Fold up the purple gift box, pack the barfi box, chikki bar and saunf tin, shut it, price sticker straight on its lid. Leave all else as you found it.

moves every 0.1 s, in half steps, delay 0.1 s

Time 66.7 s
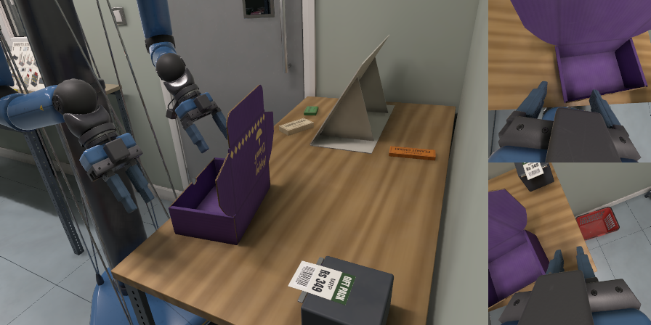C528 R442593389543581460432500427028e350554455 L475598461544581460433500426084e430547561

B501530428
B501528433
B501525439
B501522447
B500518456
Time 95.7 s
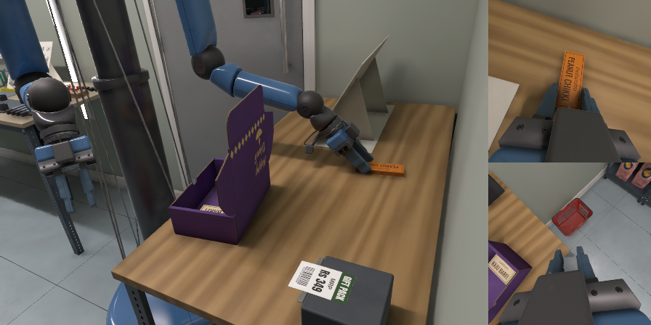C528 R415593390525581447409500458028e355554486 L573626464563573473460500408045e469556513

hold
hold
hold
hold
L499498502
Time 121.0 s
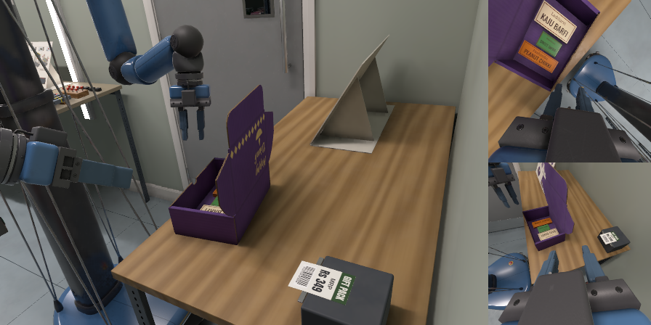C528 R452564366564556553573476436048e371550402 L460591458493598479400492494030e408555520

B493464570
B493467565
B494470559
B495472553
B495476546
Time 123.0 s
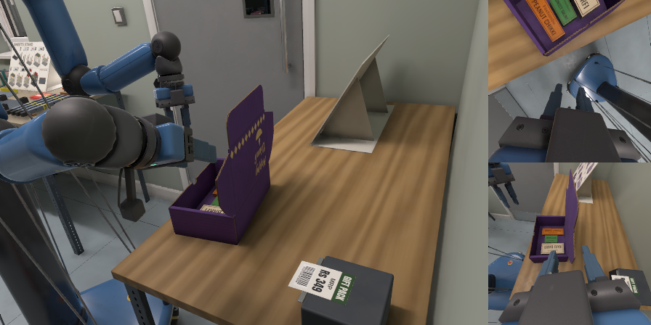C528 R476569384540556573592476468048e389554386 L449596473501598478410492457030e375559509

R498548499e498540501 L500548500e498540501
R498540499e500540500 L500540500e500540500
R500534500e502540501 L500534500e500540500
R500526500e502540499 L499526502e502540499
Re502522499 L500512500e502524499
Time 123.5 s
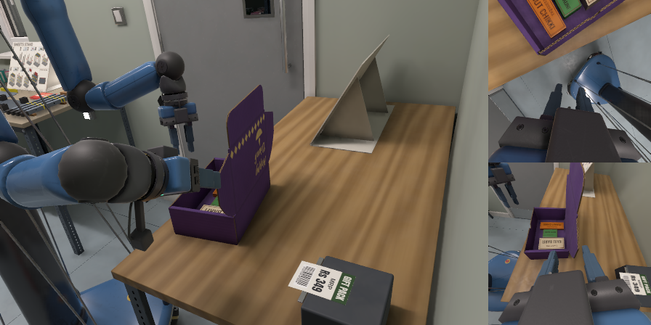C528 R476581384540556573592476468048e389565386 L449608473501598478410492457030e375570509

hold
hold
hold
L498500501
R502500499 L502498501500502500500
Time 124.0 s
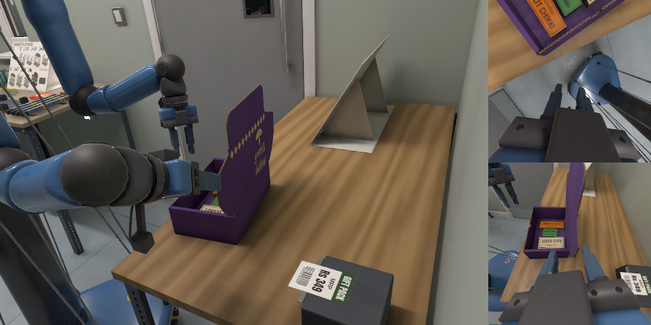C528 R476581384540556573592476468048e390568386 L449609473501598478410492457030e375573509

R510500486500504500500 L524484494494508498500
R518498472500506500500 L551470489488516499500
R522500473500506500500 L575454481484526498500
R520502480 L591442477480534497500
R511502489500502500500 L597438476478536496500
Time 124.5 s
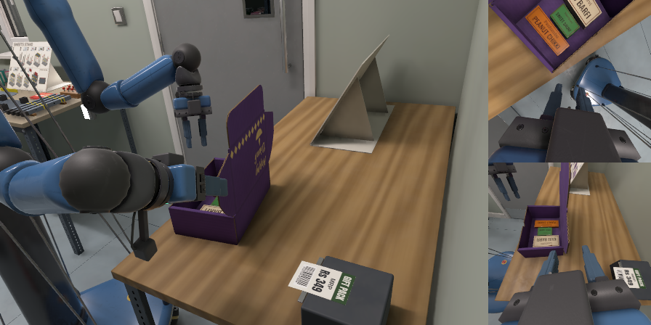C528 R480581379542555572591476465048e392567384 L462600469499595469404490473030e386571507

L597436476476536496500
L597434478476534496500
L594432482479532494500
L591430485479530494500
L590430487481528495500
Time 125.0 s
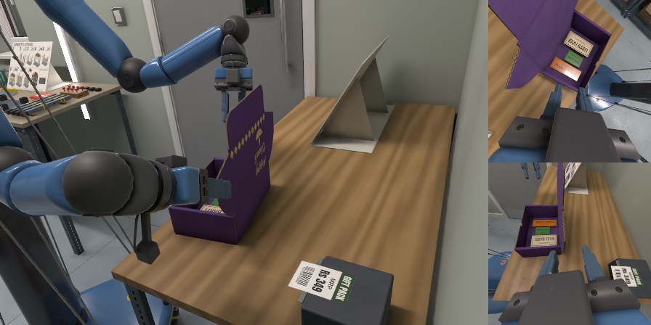C528 R481581378543555571590476464048e393566383 L489582463488586451401491509030e418557504

L582436487483526495500
L568450485483524495500
L545476479485522496500
L523500475486520496500
L507508481491512495500
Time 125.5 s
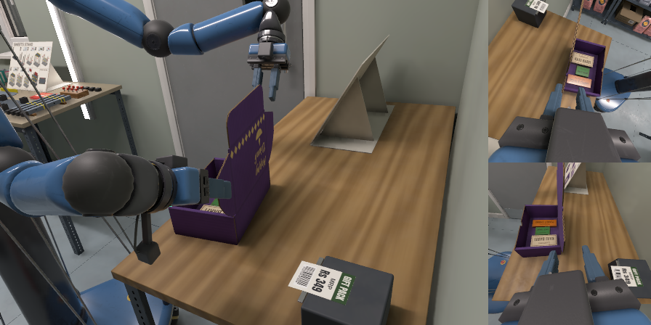C528 R481582378543555571590476464048e393566383 L507570458477578441406498534030e441534503

hold
hold
R499500502
hold
R500500500
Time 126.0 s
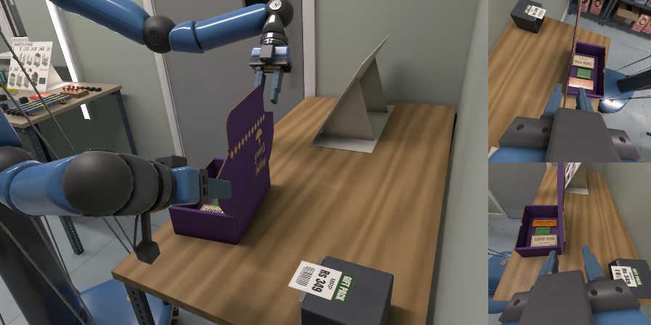C528 R481582379543555571590476465048e393566383 L508571457477577440407500537030e442532502

hold
R502498501
hold
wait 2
L495524480501500502500
L490548460501498504500
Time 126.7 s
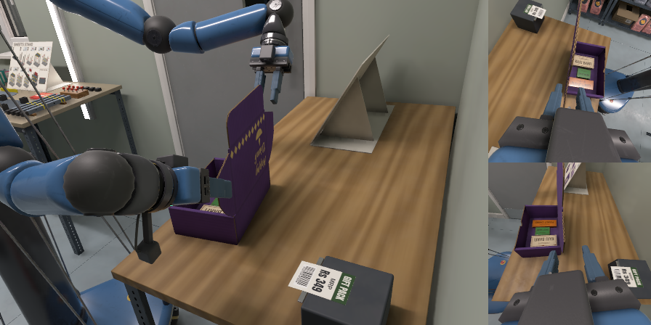C528 R481581379543555571590476465048e393566383 L508571457477577440407500537030e442532502

L487550457501498504500
L488540468
L491524479
L494512490
hold
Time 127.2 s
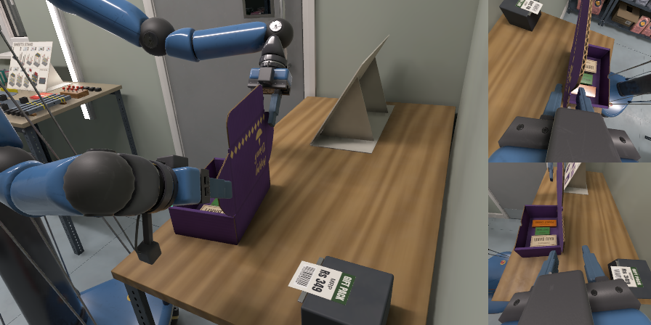C528 R481582378543555571590476464048e393566383 L505582448475576441407497536030e441533498

hold
L500500500500500500470
L500500500
hold
hold
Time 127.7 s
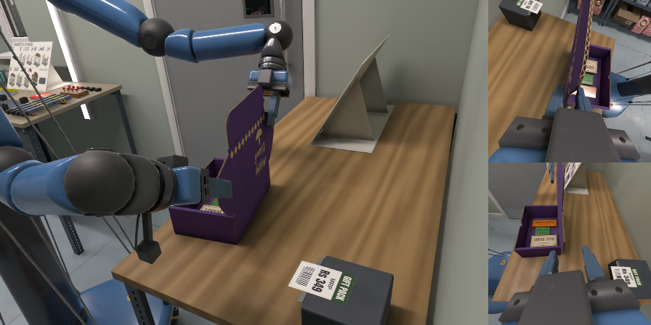C528 R481581379543555571590476465048e393566383 L505583447475576441407497536019e441533497

hold
hold
L498498501499500498500
L488500505495500486500
L477500508492500477500
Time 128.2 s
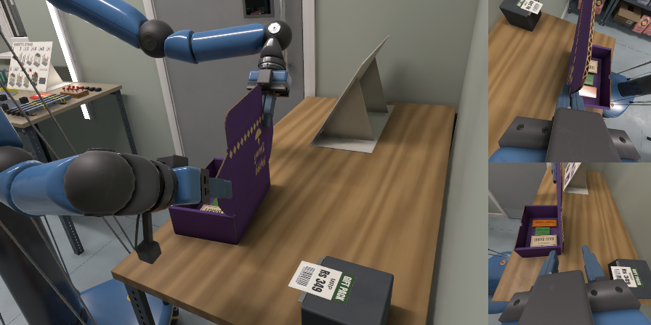C528 R481582379543555571590476464048e393566383 L504583447477577440407500536007e440534498

L468502512487500470500
R500502506 L466504512488500468500
R515522529 L478504506493500480500
R525540552 L493502502498502493500
R503536551
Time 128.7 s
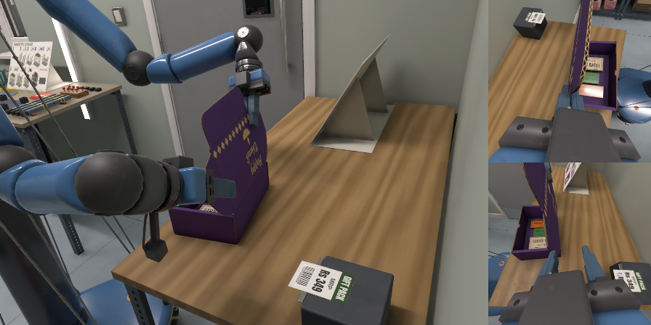C528 R483585383543555572590476465048e393566384 L497583450494575434409524535007e423553502

R471522540498500499500
R460514543
R467512555
R484508568
R503504573
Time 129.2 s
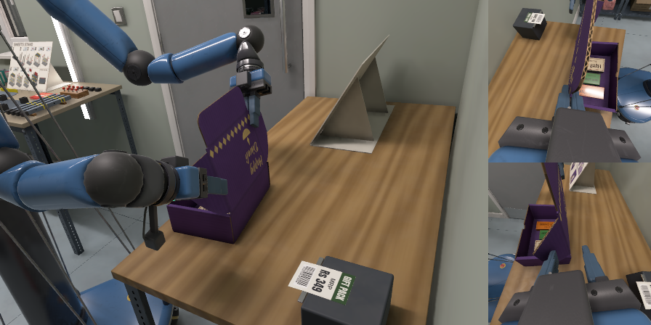C528 R477590396543556571590476465048e384571392 L498583450494574433409524535007e424552502

R529498568
R542496559
R531496533
R512496509
hold
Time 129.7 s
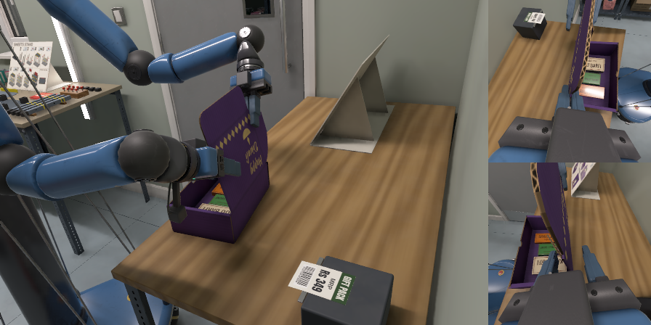C528 R484590411542556571591476465048e385571396 L498583450493574434409523535007e424552502

R498498499502500501460
R498500499502500501460
R500500500500500500460
hold
R501498498501502498466
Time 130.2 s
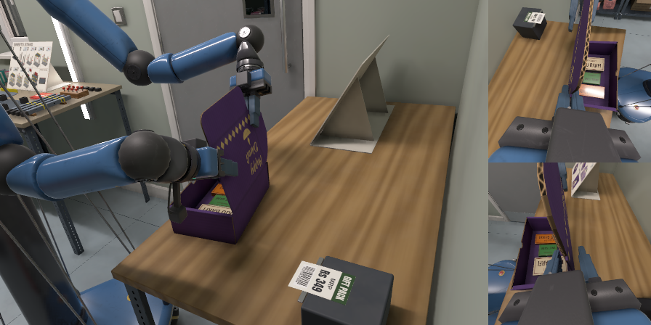C528 R484590411542556572591476465027e385571396 L498583450494575434409524535007e424552502

R501498498 L499500498498500499500
R501500498500500500500
hold
hold
hold
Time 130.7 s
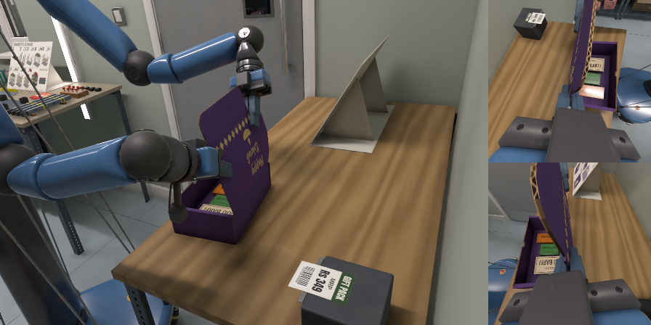C528 R483590411541556572591476467009e386571396 L498583450494574433409524535007e424553502

L498500501500500500540
L498500501500500500540
L498500499500500500540
L498498499500500500540
L500498500500500500528
hold
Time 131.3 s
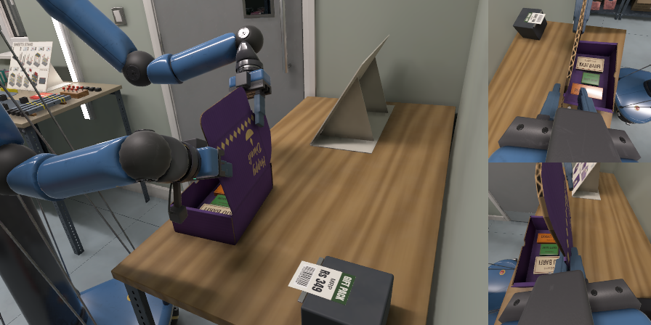C528 R484590410541556572591476466009e386571396 L498583450494574433409524535044e423553502

hold
hold
L503514519
L511540551500502500500
L516544573500504500500
R501500502 L515522576
